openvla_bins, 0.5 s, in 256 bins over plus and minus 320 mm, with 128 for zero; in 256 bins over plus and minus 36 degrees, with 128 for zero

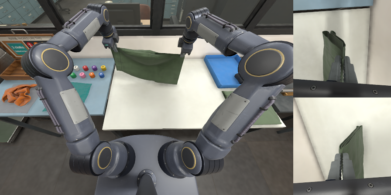R 218 -263 641, 6 23 97, -15 96 -22, 3. L -196 -308 669, 6 23 97, 15 -96 22, 5. Base. Head 0 58. Camera 1473, 0 -53 -85

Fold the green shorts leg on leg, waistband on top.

143 120 127 145 137 138 0 146 105 135 145 138 138 6 128 128 128 128 128
